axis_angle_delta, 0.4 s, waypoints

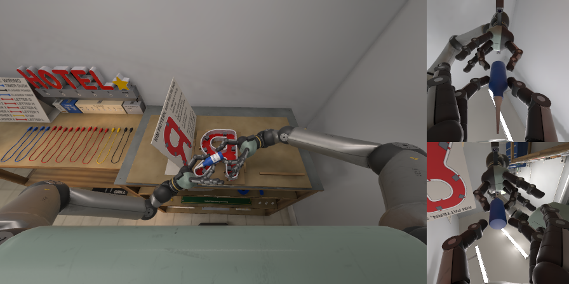R 411 -37 233, -43 90 8, -90 -43 2, 37, tips 0 -28 144, 23 80 144, 0 27 147, -23 80 144. L 385 16 220, 39 -82 43, 90 43 -1, 28, tips 0 24 145, 23 -87 141, 0 -21 147, -23 -87 141. Base. Head 0 55. Camera 127 0 729, 57 0 -82, 0 -100 0

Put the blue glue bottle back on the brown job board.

right position: 1.5 -3.3 -0.3; gripper: 4.6; thumb: 0.0 -0.5 0.0; index: 0.0 2.1 -1.3; middle: 0.0 0.4 0.0; ring: 0.0 2.2 -1.4
left position: 0.0 -0.1 0.0; gripper: 1.3; thumb: 0.0 -0.8 -0.2; index: 0.0 0.0 0.0; middle: 0.0 1.4 -0.4; ring: 0.0 0.2 0.2
base: 0.0 0.0 0.0
